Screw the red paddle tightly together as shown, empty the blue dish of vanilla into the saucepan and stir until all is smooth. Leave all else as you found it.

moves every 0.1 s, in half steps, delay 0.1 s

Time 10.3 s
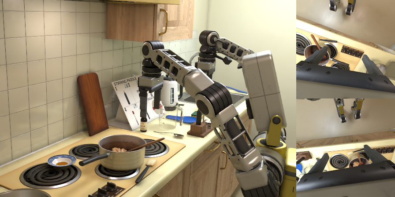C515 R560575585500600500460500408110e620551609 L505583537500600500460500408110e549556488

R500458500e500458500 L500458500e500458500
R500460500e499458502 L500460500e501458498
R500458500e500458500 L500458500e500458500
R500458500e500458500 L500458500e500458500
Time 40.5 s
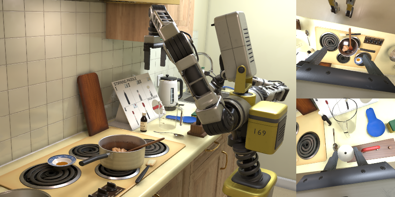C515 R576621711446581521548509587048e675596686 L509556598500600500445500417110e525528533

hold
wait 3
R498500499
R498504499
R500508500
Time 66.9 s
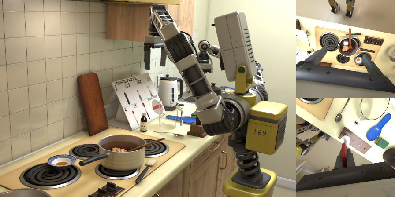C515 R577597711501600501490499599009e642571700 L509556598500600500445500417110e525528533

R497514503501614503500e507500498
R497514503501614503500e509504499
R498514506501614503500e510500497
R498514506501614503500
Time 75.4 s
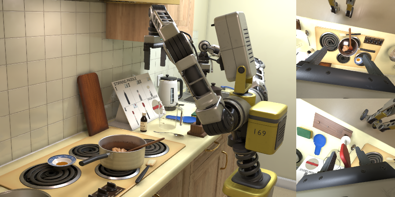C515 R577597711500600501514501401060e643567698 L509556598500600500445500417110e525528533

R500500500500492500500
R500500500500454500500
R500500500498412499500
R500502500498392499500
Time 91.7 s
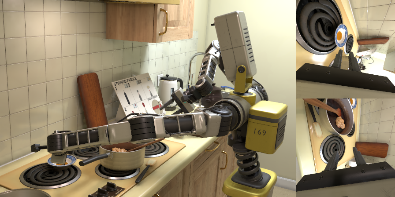C515 R520615616423560519440420510045e577547664 L422639561487550586502414551020e497592505

R470536411492490525500e428540427 L487544510502486490500
R482524441495494517500 L493530512
R493512469496496509500 L496520509500498500500
R495506485498498506500 L498512506500498500500
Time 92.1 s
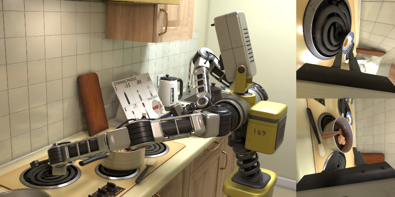C515 R515621600414549511452413511045e566553653 L419648562482550585491413549020e496596508

R497504490 L499508504
R498504493 L499504502
R500502496499498502500 L499502502
hold
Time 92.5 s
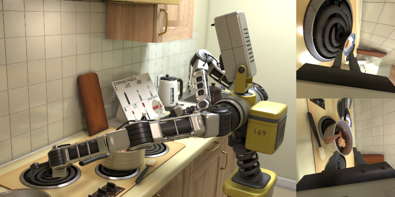C515 R514622598413547510454412511045e565554651 L419649563482550585490413549020e496596509

hold
R498500499
hold
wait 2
L500504506
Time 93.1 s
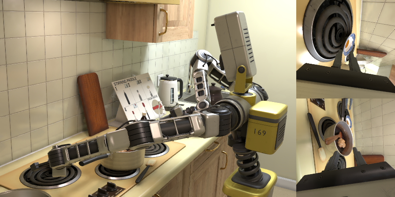C515 R514622598412547510454412511045e565554651 L419649563482550585490413549020e496596509

L499510514
L498520527499500497500
L498526538
L497528540
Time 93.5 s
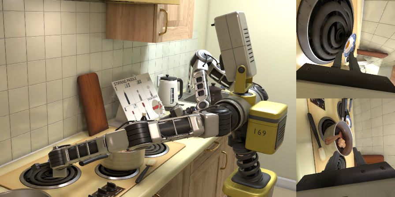C515 R514622598412547510454412511045e565554651 L418653568483550585489414549020e494599513

L496524537
L497522531
L494518526
L495512517
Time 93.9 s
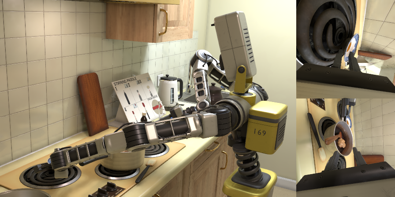C515 R514622598412547510454412511045e565554651 L417658575482550585489414549020e493602519

L498508512
hold
hold
hold
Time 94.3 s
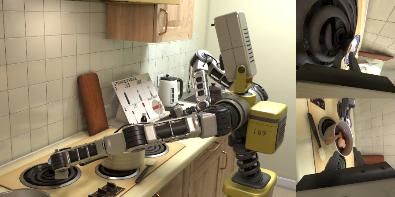C515 R514622598412547510454412511045e565554651 L417659577482550585489414549020e493604521

L500498500500500500480
hold
L500500500
hold
L500510496
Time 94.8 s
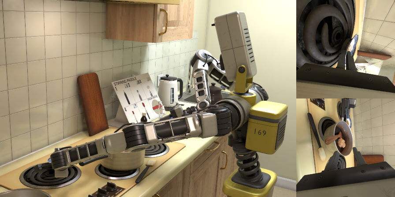C515 R514622598412547510454412511045e565554651 L417657577482549586490413548005e493603520

L500506496
L500498496
L500490494
L500490494
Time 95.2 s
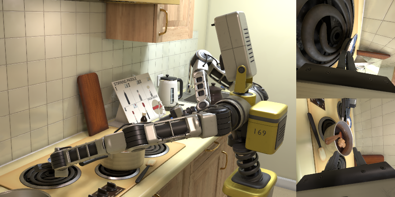C515 R514622598412547510454412511045e565554651 L417656577482549586490413548004e493602519

hold
hold
hold
hold
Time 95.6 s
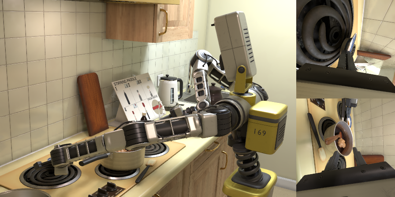C515 R514622598412547510454412511045e565554651 L417655577482550585489414549003e493601519

L500494500504500501500
L500484500508500501500
L499466502514500503500
L502452505519500505500
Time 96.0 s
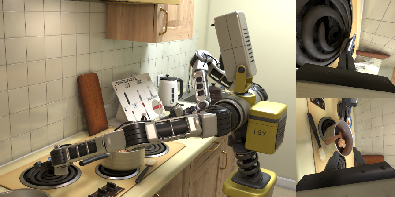C515 R514622598412547510454412511045e565554651 L417653577482547586490412546003e493600517

L506434507522500504500
L510424506522500504500
L520420508517500505500e514464454
L534422513512500502500
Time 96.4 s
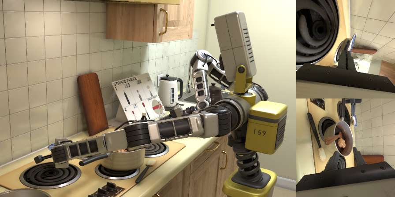C515 R514622598412547510454412511045e565554651 L418639578480533592493406532003e496595508

L547434518
L560448521
L573462526500502500500
L583474530502504501500
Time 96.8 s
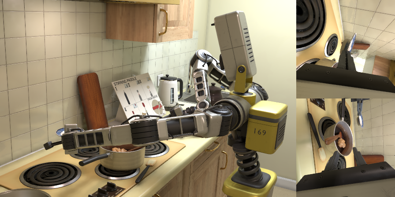C515 R514622598412547510454412511045e565554651 L429626582480530593493405529003e502589496

L590486533503508499500
L592494534501512498500
L592500534500516500500
L590504533500518500500
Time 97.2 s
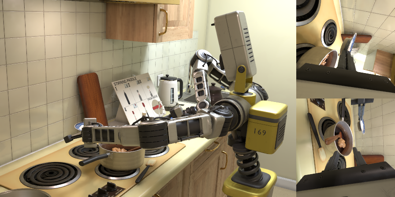C515 R514622598412547510454412511045e565554651 L449623589485530594495405529003e508589489

L579506529500518500500
L564506523500514500500
L544504515502510501500
L527502508503506499500
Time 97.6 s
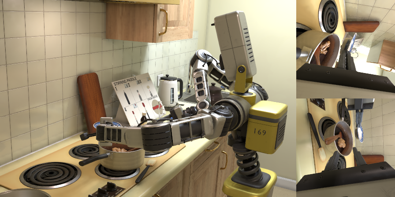C515 R514622598412547510454412511045e565554651 L464624595496530595499405530003e509589487

L516500504501504498500
L509500504
hold
L502500501
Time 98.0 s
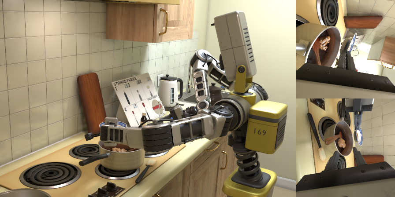C515 R514622598412547510454412511045e565554651 L467625596499530596499404530003e509590487

hold
hold
L500498500
hold
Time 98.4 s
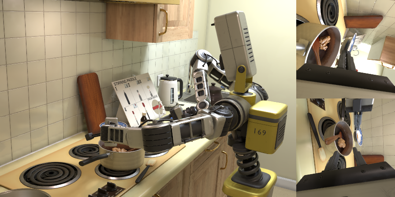C515 R514622598412547510454412511045e565554651 L467625596499530596499404530003e509590487

hold
hold
hold
hold
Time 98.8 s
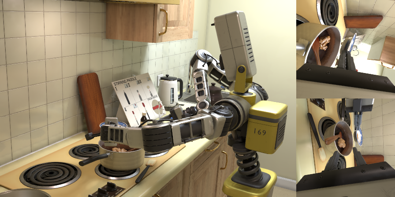C515 R514622598412547510454412511045e565554651 L467624596499530596499404530003e509589487

hold
hold
hold
hold
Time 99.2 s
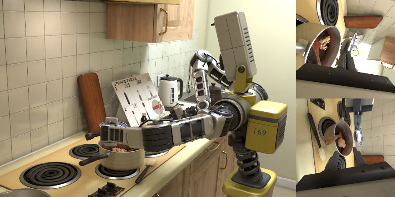C515 R514622598412547510454412511045e565554651 L467624596498530596499404530003e509590487

Re501500498 Le501512498
hold
Re500502500 Le503518497
hold
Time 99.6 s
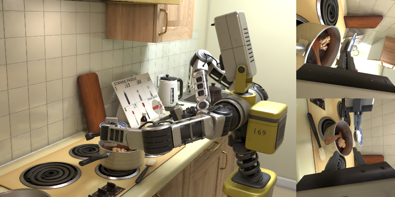C515 R514622598412547510454412511045e565554651 L467624596499529596499404529003e510592487

Re500500500 Le503518497
hold
Re500500500 Le503516499
hold
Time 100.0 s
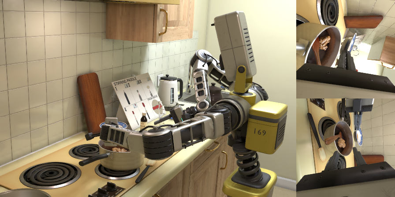C515 R514622598412547510454412511045e565554651 L467625596499530596499404530003e510595486

Re500500500 Le503518499
hold
Le504520500
hold
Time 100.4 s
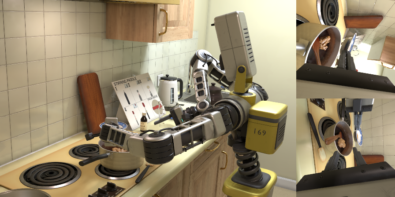C515 R514622598412547510454412511045e565554651 L467625596499530596499404530003e511598486

Le505518498
hold
Le504522500
L500496500500500504500
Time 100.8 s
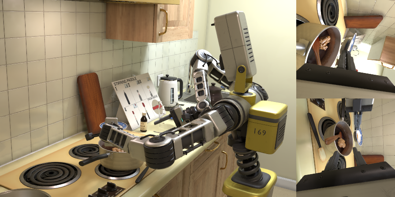C515 R514622598412547510454412511045e565554651 L467625596498530595499404530003e511602486

L502498501498500510500
L502490501499500519500
L504490500497498529500
L504490500495498539500
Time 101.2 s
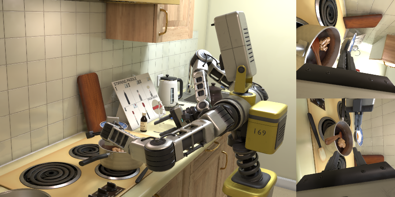C515 R514622598412547510454412511045e565554651 L468624596495531595508405531003e513601485

L506490500496500543500
L506490500498500544500
L508492501500500543500
L509494499501500541500
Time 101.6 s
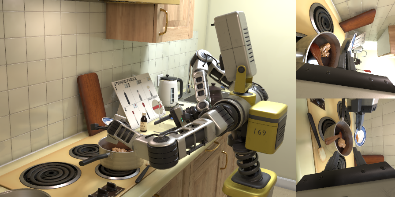C515 R514622598412547510454412511045e565554651 L469622596485530594538414534003e515598482

L509496499500500539500
L511496500499500536500
L510496502499500536500
L510498502501500535500
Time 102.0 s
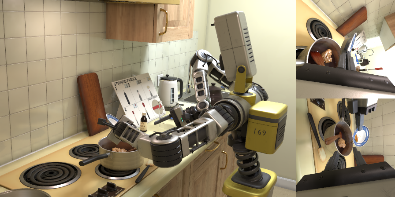C515 R514622598412547510454412511045e565554651 L471621596477525594561428534003e517597480

L512498502501500535500
L513498501500500534500
L513498501500500534500
L514500501501502535500
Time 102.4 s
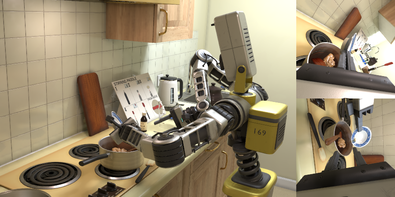C515 R514622598412547510454412511045e565554651 L474620596471519594577446535003e518598479

L515498500501500537500
L516498498500500539500
L519496501499500540500
L517498500500500539500
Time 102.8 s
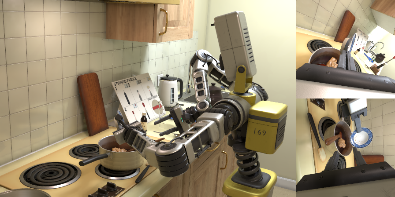C515 R514622598412547510454412511045e565554651 L477620596467510594589470534003e522606478

L514498501501500535500
L513500501501500526500
L511500500500500517500
L506500500500500511500
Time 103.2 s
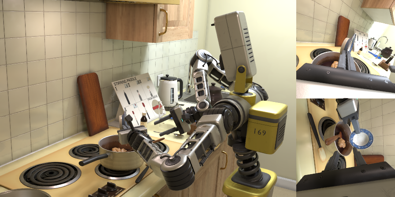C515 R514622598412547510454412511045e565554651 L480620596466503594593491535003e526614478

hold
hold
hold
hold
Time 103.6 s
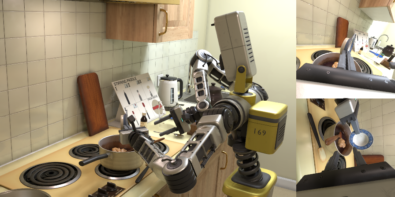C515 R514622598412547510454412511045e565554651 L481620596465501594594494535003e526615478

hold
L496500500500500489500
L489500500501500475500
L480502501502500451500
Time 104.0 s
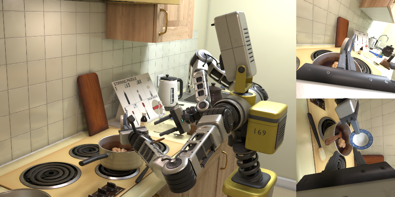C515 R514622598412547510454412511045e565554651 L480620596466503594593489535003e524611478

L476504501501500436500
L478502500500500446500
L486502499500500461500
L490502498502500468500
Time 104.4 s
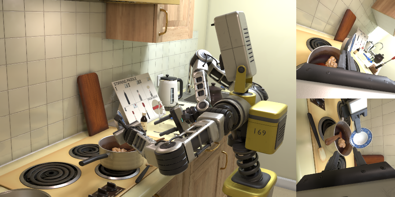C515 R514622598412547510454412511045e565554651 L475621596470516594582454534003e519599479

L491502501501500470500
L491500501500500472500
L487500499500500461500
L483504500502500441500
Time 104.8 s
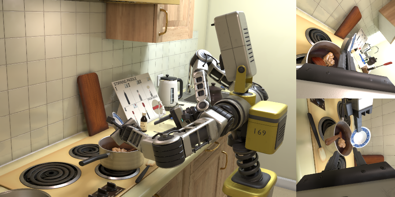C515 R514622598412547510454412511045e565554651 L474621596474522594569436534003e517596480

L471504497502498428500
L454504491504494431500
L433500480506488440500
L410498471509482450500
